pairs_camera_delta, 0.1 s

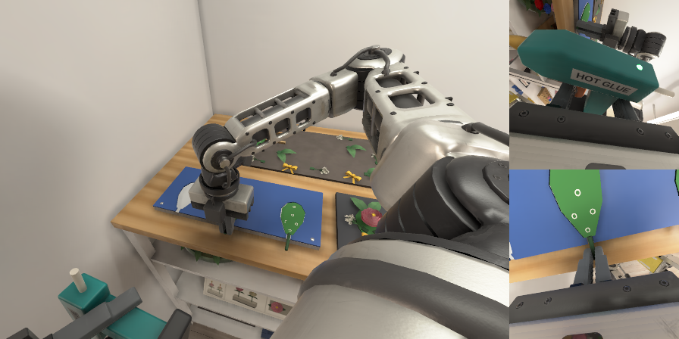R -61 126 461, 0 76 64, 96 18 -21, 6. L -150 178 259, 69 -32 65, 12 -83 -54, 53. Base. Head -46 40. Camera 1282, 0 -77 -64

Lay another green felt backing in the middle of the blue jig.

R: position x=+0 y=+2 z=+3 rotation rx=-0.3 ry=+0.0 rz=+0.3 grip=+1 | L: position x=+0 y=+0 z=+0 grip=-2 | base forward=+0 left=+0 turn_left=+0.0
